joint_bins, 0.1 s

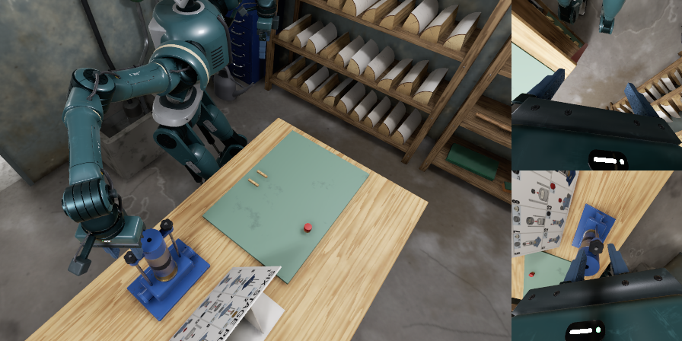R joints 37 124 -61 57 -58 90 21, 97 -765 279, 0 -1 -100, -99 -16 0, 40. L joints 110 36 -78 130 -62 97 -82, 271 98 273, 0 0 -100, 0 100 0, 110. Torso joints 388. Base. Camera 401 -994 937, -8 60 -79, 99 16 2

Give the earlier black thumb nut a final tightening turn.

128 128 127 129 128 127 128 93 128 128 128 128 128 128 128 255 128 128 128 128
